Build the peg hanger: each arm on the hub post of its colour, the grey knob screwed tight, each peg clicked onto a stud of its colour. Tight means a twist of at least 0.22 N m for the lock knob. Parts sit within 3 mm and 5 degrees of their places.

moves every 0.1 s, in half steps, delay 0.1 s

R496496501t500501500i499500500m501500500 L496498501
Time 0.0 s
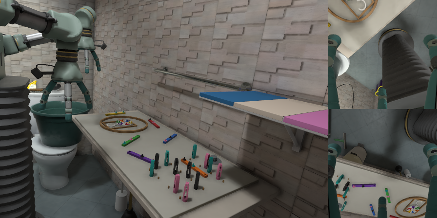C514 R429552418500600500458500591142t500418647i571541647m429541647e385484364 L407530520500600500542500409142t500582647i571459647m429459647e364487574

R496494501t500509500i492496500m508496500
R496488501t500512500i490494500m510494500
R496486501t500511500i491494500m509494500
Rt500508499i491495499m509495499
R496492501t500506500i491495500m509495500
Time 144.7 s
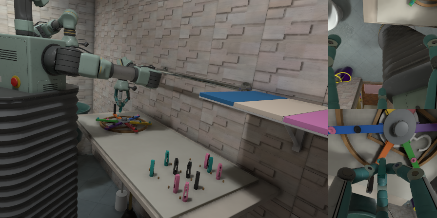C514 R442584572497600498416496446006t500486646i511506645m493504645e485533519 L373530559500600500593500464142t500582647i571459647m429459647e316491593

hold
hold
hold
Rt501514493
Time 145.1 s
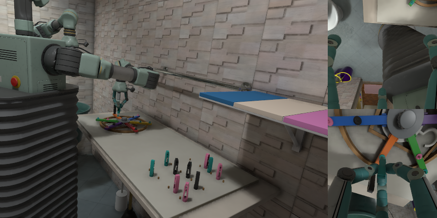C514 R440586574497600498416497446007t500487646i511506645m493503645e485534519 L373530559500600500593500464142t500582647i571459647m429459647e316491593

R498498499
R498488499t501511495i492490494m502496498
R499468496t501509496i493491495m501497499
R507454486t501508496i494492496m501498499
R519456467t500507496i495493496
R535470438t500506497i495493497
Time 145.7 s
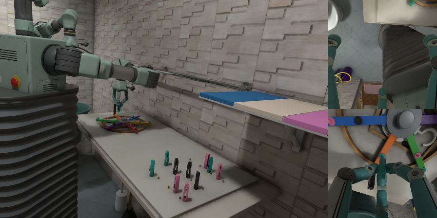C514 R440583573497600498416497446007t500486646i512506646m492503646e485532519 L373530559500600500593500464142t500582647i571459647m429459647e316491593

R551488410501500498500m501499499
R564500388i495494497
R571508376501500496500
R576510371t500505498m501499500
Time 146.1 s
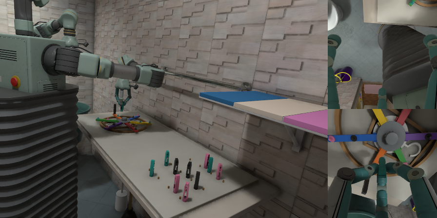C514 R448580562498600499416498446008t500486646i513506646m492503645e492530508 L373530559500600500593500464142t500582647i571459647m429459647e316491593

R576510369
R576510369499500496500
R576512369501500496500
R576510369501500496500
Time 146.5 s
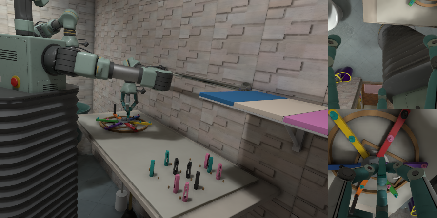C514 R462583539500600499416499446008t500486646i513506646m492503646e501529478 L373530558500600500593500464142t500582647i571459647m429459647e316491593

R576510369
R576510369501500496500
R576510369
R576510369499500496500
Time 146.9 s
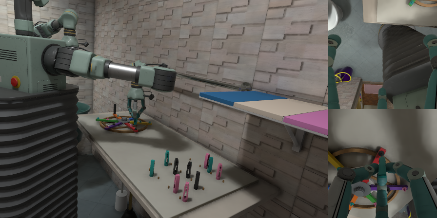C514 R473584521501600500416501446008t500486646i513506646m492503646e501525457 L373530558500600500593500464142t500582647i571459647m429459647e316491593

R575510367499500496500
R576510369501500496500
R576510369501500496500
R571510376501500496500e434450388
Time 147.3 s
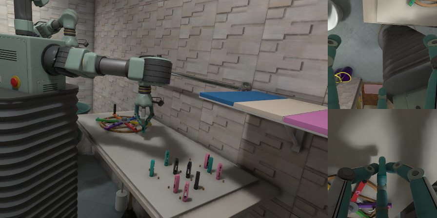C514 R486587500503600500416503446008t500486646i513506646m492503646e495516431 L373530558500600500593500464142t500582647i571459647m429459647e316491593

R565510386e439462406
R551516410501500498500
R533524441
R517526467
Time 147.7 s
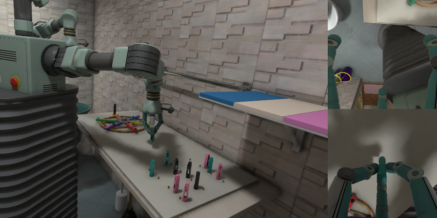C514 R497589482505600501416505446008t500486646i513506646m492503646e484509415 L373530558500600500593500464142t500582647i571459647m429459647e316491593

hold
hold
R498500499
hold
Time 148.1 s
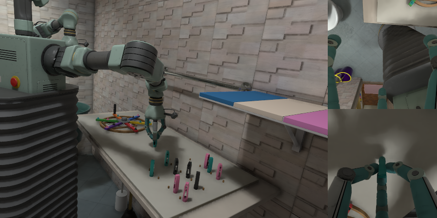C514 R499593478505600501416505446008t500486646i513506646m492503646e483508412 L373530559500600500593500464142t500582647i571459647m429459647e316491593

hold
R498506500496500501500m501500500
R500516502493500504500t500505498i495495497
R500522502
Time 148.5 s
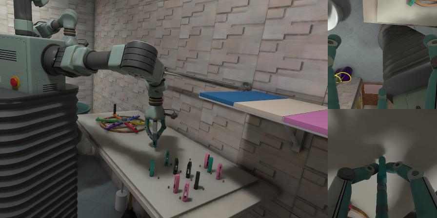C514 R499593478505600501416504446008t500486646i513506646m492503646e483508413 L373530558500600500593500464142t500582647i571459647m429459647e316491593

R500522502t500504498m500500499
R498514500
hold
hold
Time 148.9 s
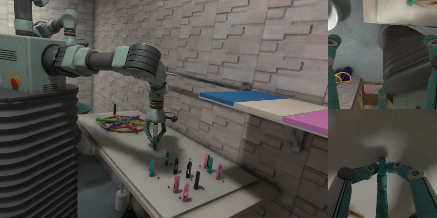C514 R500597478503600498416502446008t500486646i512506646m492504646e485509416 L373530559500600500593500464142t500582647i571459647m429459647e316491593

hold
hold
hold
Rt500502499i498498498
R498496499t500500501i500500501
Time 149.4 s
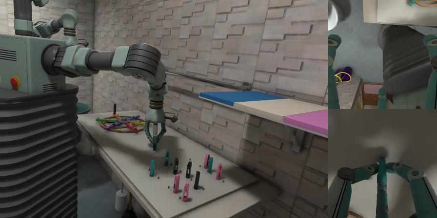C514 R499597478503600498416502446008t500486646i512506646m492504645e485509416 L373530559500600500593500464142t500582647i571459647m429459647e316491593

R498494499t500498500i501501500m499501500
R498490499t500497500i502501500m497502500
R498478499500498500500t500496499i503501499m496502500
R498464499500492500500t500492500i507504500m489506501
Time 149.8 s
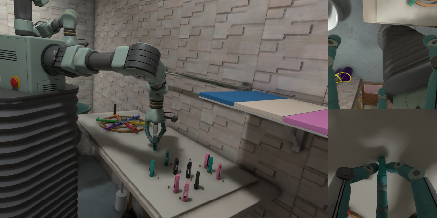C514 R499596478503600498416502446013t500484646i514508647m491505645e485509416 L373530558500600500593500464142t500582647i571459647m429459647e316491593

R501452498500474502500t500490500i509505500m487508501
R503448497501454504500t500492501m489507501
R505458497501438506500i505503500
R506472499501432506500i502502500e497492497
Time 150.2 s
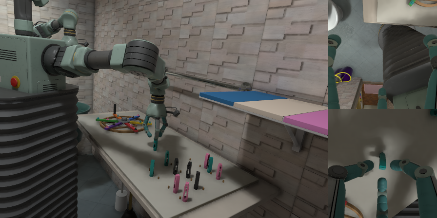C514 R500589478502600499428501430036t500473646i523513646m478512646e483506414 L373530558500600500593500464142t500582647i571459647m429459647e316491593

R505492497501446504500
R503508497502462501500m499501500
R500512498
R498508499
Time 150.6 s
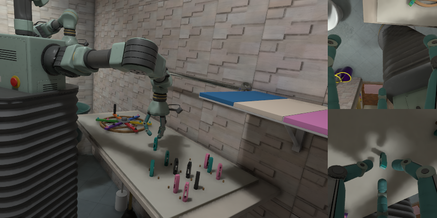C514 R501589478500600500447500415038t500473647i523514646m477513647e483506414 L373530559500600500593500464142t500582647i571459647m429459647e316491593

hold
hold
hold
R500522498500502500500t500505500i496498500m504498500
R501542498500504500500
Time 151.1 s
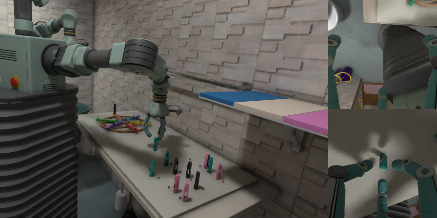C514 R501590478500600500449500414038t500473647i523514646m476514647e483506414 L373530559500600500593500464142t500582647i571459647m429459647e316491593

R501546498t500505500i496498500m504498500
R500532500t500505500i496497500m504497500
Rt500505500i496497500m504497500
Rt500505500i496497500m504497500
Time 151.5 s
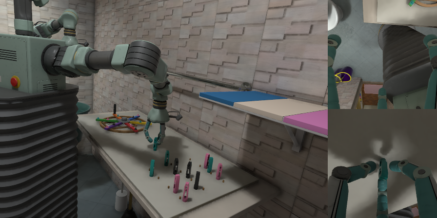C514 R502597478500600500448500415025t500481647i518510647m482510647e485508416 L373530559500600500593500464142t500582647i571459647m429459647e316491593

R498498499t500505500i496498500m504498500
R498494499t500505500i496498500m505498500
R498478499t500505500i496498500m505498500
R495460503t500505500i496498500m505497500
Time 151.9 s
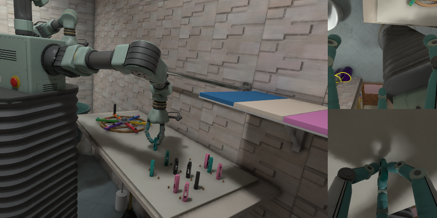C514 R502596478500600500448500415014t500487647i514508647m486508647e485508416 L373530558500600500593500464142t500582647i571459647m429459647e316491593

R484450520500502500500t500505500i499500500m500500499
R471450542500506500500t500501499i497499498m503499498
R451462571498510500500t500506496i490494494m511494494
R438472595498512500500t500512493i482489490m518490490
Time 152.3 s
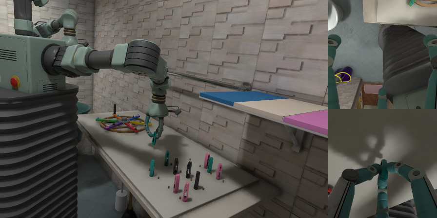C514 R498589483500600500446500416011t500489646i513508647m487507646e486507417 L373530558500600500593500464142t500582647i571459647m429459647e316491593

R426480612498514500500t500515491i479488486m522488486
R423482619500516500500i479489487m520489487
R419482620500516502500i479490487
R419482620500516502500
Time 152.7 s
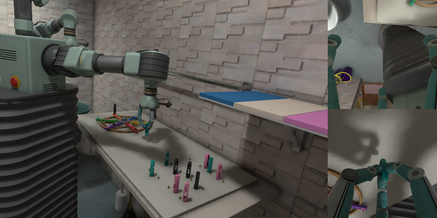C514 R488587499500600499440499420008t500491645i513506646m488506646e493513428 L373530559500600500593500464142t500582647i571459647m429459647e316491593

R417482620500516502500
R418482622500516500500e533564659
R418482622500516500500e521552668
R418482622500514500500
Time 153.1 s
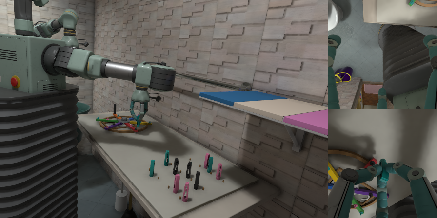C514 R474584521499600499432499426008t500491645i512506646m488506646e501526456 L373530559500600500593500464142t500582647i571459647m429459647e316491593

R418482622500514502500t500513493m521490487
R418482622500514502500
R420482622499516502500
R419482620498516500500
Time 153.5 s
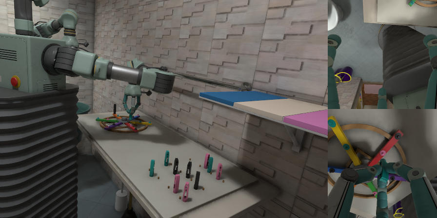C514 R463582538498600499427498431008t500491645i513506646m488506646e501530476 L373530559500600500593500464142t500582647i571459647m429459647e316491593

R419482620500516500500
R417482620500516500500
R421482617500516500500
R423486611500514500500
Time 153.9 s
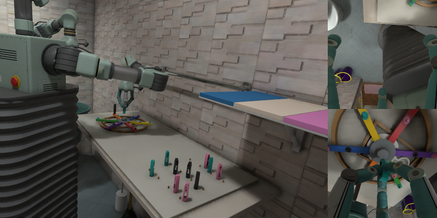C514 R449580560497600498421497439008t500491645i513506646m488506646e493532506 L373530559500600500593500464142t500582647i571459647m429459647e316491593

R437504591500512500500
R453524569i479491487m521491488
R472540539
R486544518502502500500
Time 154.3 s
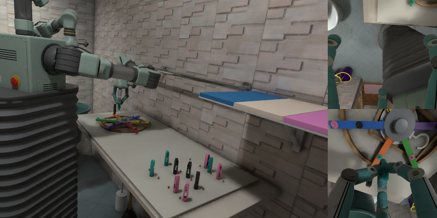C514 R441581572497600498418496443008t500491645i512507646m488506646e486533518 L373530559500600500593500464142t500582647i571459647m429459647e316491593

R495534505
hold
hold
hold
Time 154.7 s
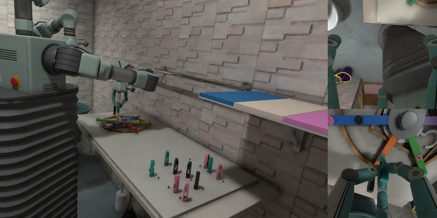C514 R440587574497600498417497444008t500491645i512507646m488506646e484537519 L373530558500600500593500464142t500582647i571459647m429459647e316491593

R498496499500500500500i478490487m522491487
hold
R498500499500502500500
R500504498502504500500
R500510498
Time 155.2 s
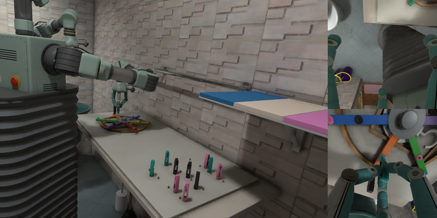C514 R440587574497600498417497444008t500492645i513507646m489507646e484537519 L373530559500600500593500464142t500582647i571459647m429459647e316491593

R500514498
R498516499
R498516499
R498518499
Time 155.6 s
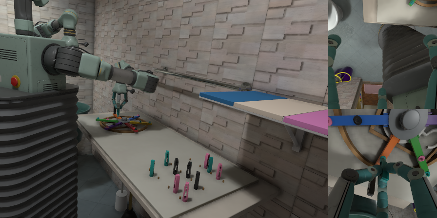C514 R441589574497600499416497445008t500492645i513507646m489507646e484539519 L373530559500600500593500464142t500582647i571459647m429459647e316491593

R500524498
R500526498t500511494i478491487
hold
Rt500512493i480489487m520488487
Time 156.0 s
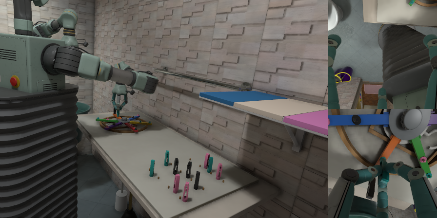C514 R440590574497600500416498445008t500492645i512507646m489507646e484540519 L373530558500600500593500464142t500582647i571459647m429459647e316491593

hold
hold
hold
Rt500510495i485492492m515492491
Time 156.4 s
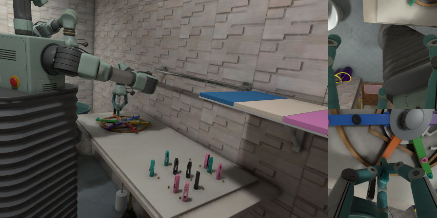C514 R440591574497600499416497445007t500492645i512507645m488506646e484540519 L373530559500600500593500464142t500582647i571459647m429459647e316491593

R499510496t500503499i495497498m505497498
R499508496t500499500i501500500m499500500
R499504496t500498500i502501500m498501500
R497488497t500496500i502502500m498502500
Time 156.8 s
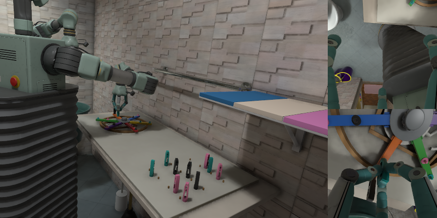C514 R441592574497600499416498445010t500491645i514507646m487506646e484541518 L373530559500600500593500464142t500582647i571459647m429459647e316491593

R497464495t500495500i503503500m497503500
R501434487500498500500t500485501i511507500m489508500
R509416477500496500500t500486501i509506501m491507500
R524426453500488500500t500489501i506503501m493505500
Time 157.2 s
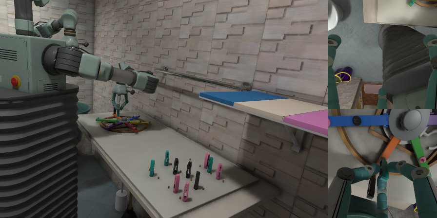C514 R441587573497600499417497445027t500481646i520511646m481510646e485536518 L373530559500600500593500464142t500582647i571459647m429459647e316491593

R538448427500480500500
R555474401500474500500
R563490384500470500500t500499500
R569500375502466500500
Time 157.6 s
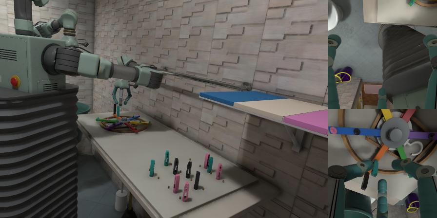C514 R447579562498600499423498437038t500474646i524513647m476514646e493531506 L373530559500600500593500464142t500582647i571459647m429459647e316491593

R569504373502466500500i500501500
R569506373500466500500
R569506373500466500500
R569506373500466498500
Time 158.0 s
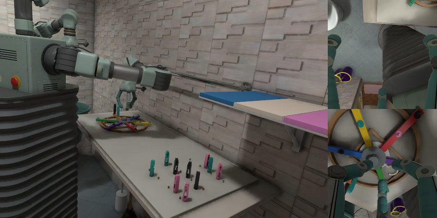C514 R457580545498600500434499425038t500473646i523514647m476514646e499529488 L373530558500600500593500464142t500582647i571459647m429459647e316491593

R569506373500464498500
R569504373500466498500
R569504373500466500500
R568504371500466500500
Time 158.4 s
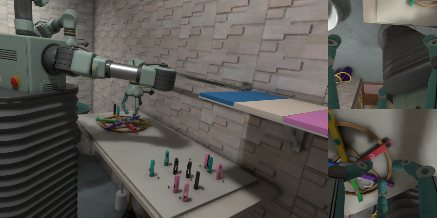C514 R469581525498600500450499414039t500473646i524514647m476514646e502525463 L373530558500600500593500464142t500582647i571459647m429459647e316491593

R569504373500466500500
R569504373500466498500
R569504373500466498500
R569504373500464498500
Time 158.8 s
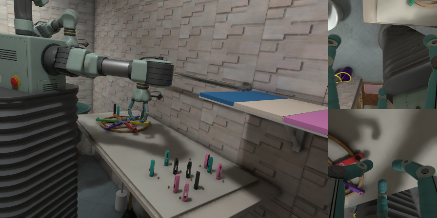C514 R480582505498600500467499406039t500473646i524514647m476514646e497518436 L373530558500600500593500464142t500582647i571459647m429459647e316491593

R569504373502464500500
R569504373502464500500e426450394
R569504373501466498500e427458408
R568506371500466498500e430462420
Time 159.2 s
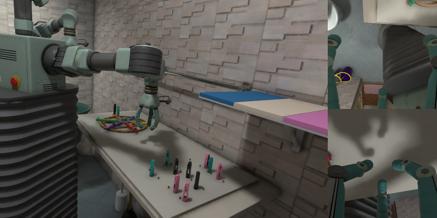C514 R492583485499600500485500401039t500473646i524514647m476514646e486509416 L373530558500600500593500464142t500582647i571459647m429459647e316491593

R569504373500466498500e435464433
R569506373500466498500e442468448
R568504377500466498500e451474458
R562506387500468498500e462482468
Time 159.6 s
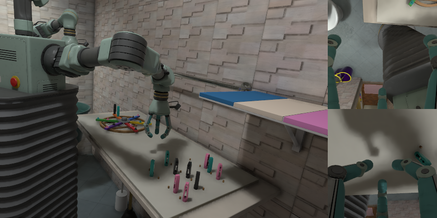C514 R504585462499600500506500400039t500473646i524514647m476514646e472502402 L373530558500600500593500464142t500582647i571459647m429459647e316491593

R551508404500472498500e472490478
R535518432500480498500
R519524459
R508520480
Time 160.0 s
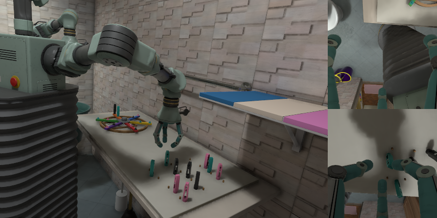C514 R513587447500600500520500402039t500473646i524514647m476514646e469501399 L373530558500600500593500464142t500582647i571459647m429459647e316491593

R502512491500498500500
R500502498
hold
hold
